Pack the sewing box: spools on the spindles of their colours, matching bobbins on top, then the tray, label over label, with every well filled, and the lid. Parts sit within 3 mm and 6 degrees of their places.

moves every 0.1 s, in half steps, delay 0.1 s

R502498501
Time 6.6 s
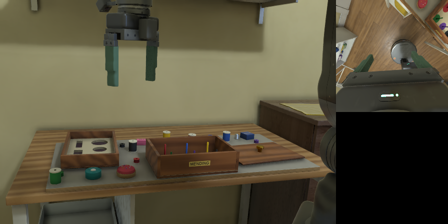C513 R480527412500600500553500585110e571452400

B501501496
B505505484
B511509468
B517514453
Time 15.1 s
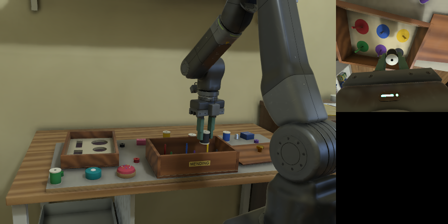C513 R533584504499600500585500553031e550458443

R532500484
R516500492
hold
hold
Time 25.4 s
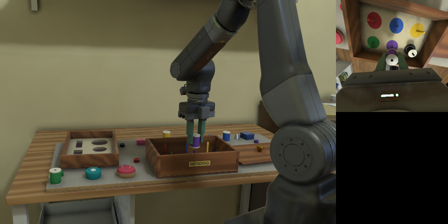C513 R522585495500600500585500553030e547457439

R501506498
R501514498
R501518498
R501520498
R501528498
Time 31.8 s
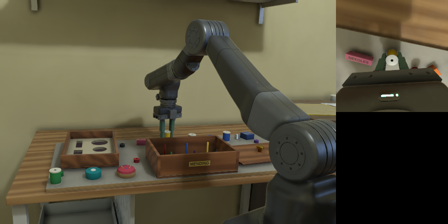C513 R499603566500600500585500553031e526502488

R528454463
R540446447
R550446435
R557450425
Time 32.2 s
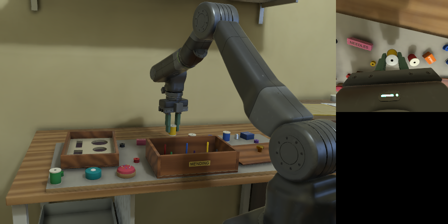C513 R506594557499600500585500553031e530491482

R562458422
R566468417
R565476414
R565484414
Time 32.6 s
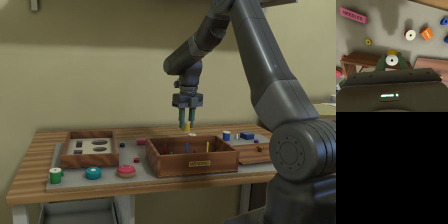C513 R519586541499600500585500553031e539475469

R564492416
R558498424
R548500436
R534500455
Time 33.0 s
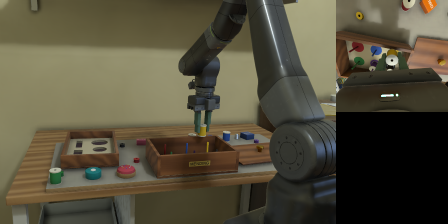C513 R532584524499600500585500553031e547465457

R521502473
R511500486
hold
hold
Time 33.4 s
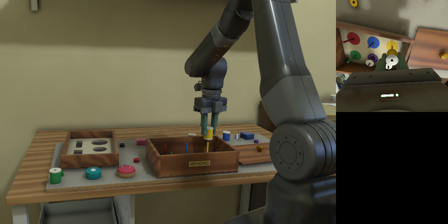C513 R536585519500600500585500553031e550462453

hold
R498506499
R501514498
R501518498
R501520498
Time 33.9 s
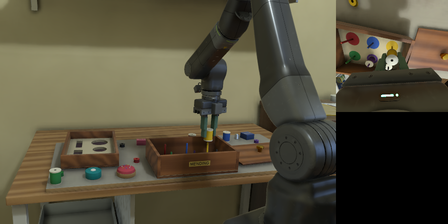C513 R536587519500600500585500553031e549463454

R500528497
R500536497
R501542498
R501544498
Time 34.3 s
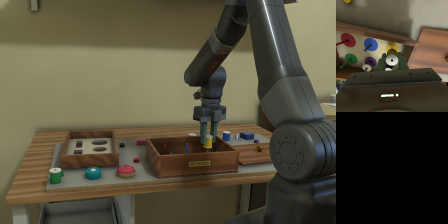C513 R535594519500600500585500553031e547465458

R501542498
R501532498
R501518498
R500508497
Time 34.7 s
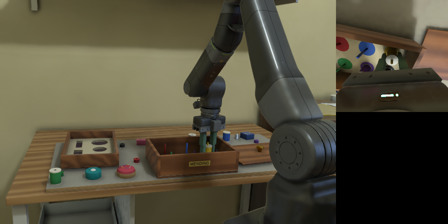C513 R536602519500600500585500553031e545469463

hold
hold
R501500498500500500511
hold
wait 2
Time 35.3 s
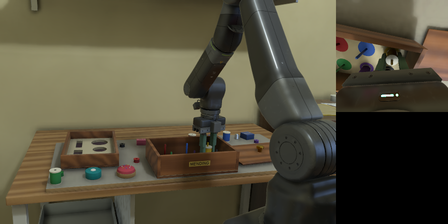C513 R536602519500600500585500553031e545469464

hold
hold
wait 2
R500486497
R498470499
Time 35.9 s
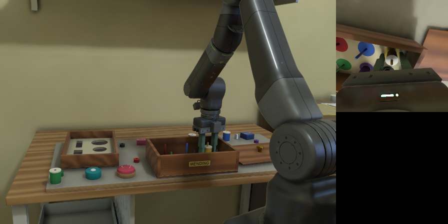C513 R536602519500600500585500553042e545469464

R500446500
R503428502500500500508
R511420516
R517426533
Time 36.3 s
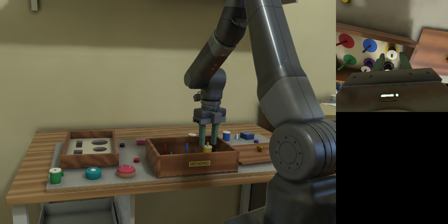C513 R536592519500600500585500553042e548465458

R528450556
R537474573
R544498588
R547514596
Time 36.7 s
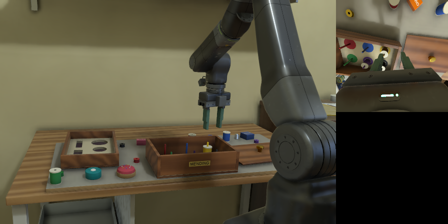C513 R541581530500600500585500553050e552464459

R549522600
R549526600
R549526597
R549528595
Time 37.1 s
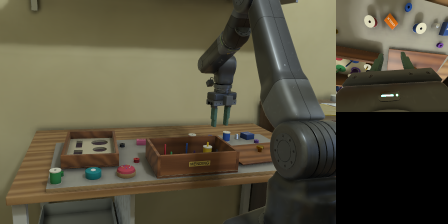C513 R551585552500600499585501553050e555475475

R543524585
R536522572
R524514551
R514508531
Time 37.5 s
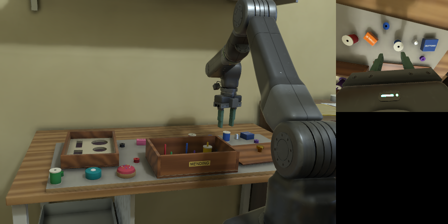C513 R561591570500600499585501553050e558488489

R508502513
hold
hold
hold
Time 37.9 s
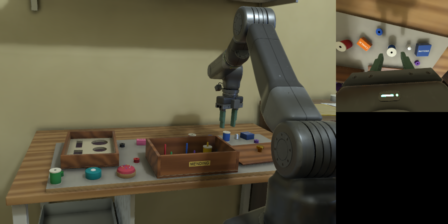C513 R563592575500600500585500553050e559492492

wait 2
R497496498
R495496496
R498496496
hold
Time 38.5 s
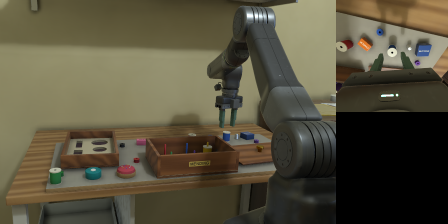C513 R562592575500600500585500553050e559491492

hold
R500516497
R500532497
R500544497
